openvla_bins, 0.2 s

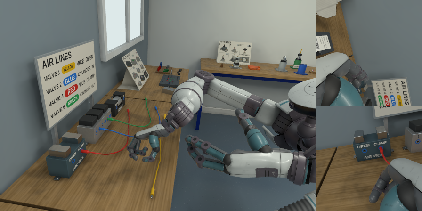R -73 223 875, -24 94 -23, -90 -12 43, 8, tips 24 38 133, 26 79 135, 9 55 92. L 142 55 534, -40 -54 74, 87 -48 12, 119, tips 21 14 152, 30 -130 154, 6 -130 154. Base. Camera 657, 5 -91 -41

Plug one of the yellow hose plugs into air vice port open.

146 138 123 134 101 124 18 128 128 128 128 128 128 128 128 128 128 128 128 128 128 128 255 128 128 128 128 128 128 128 128 128 128 128 128
